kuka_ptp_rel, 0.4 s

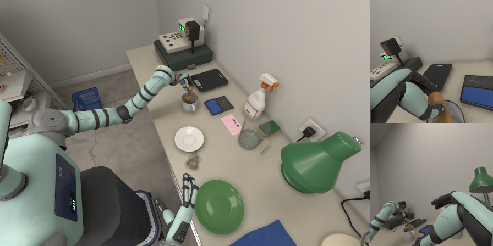R joints 26 55 13 134 106 -57 67, 400 -159 310, 3 93 -38, 89 14 43, 81, tips 13 -10 103, 18 89 104, 3 90 105. L joints 54 25 6 87 37 -109 92, 668 325 154, 39 -22 -89, -66 -75 -10, 24, tips 12 -19 104, 18 -55 106, 3 -56 105. Torso joints 253. Camera 395 -272 757, 21 54 -82, 92 -39 -2

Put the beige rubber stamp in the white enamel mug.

R: PTP_REL {A1 -0.09, A2 -0.07, A3 -0.01, A4 -0.02, A5 0.01, A6 0.00, A7 -0.12}
L: PTP_REL {A1 -5.39, A2 0.54, A3 -3.44, A4 -0.50, A5 -2.89, A6 8.19, A7 -0.01}
L: GRIP(8.8)
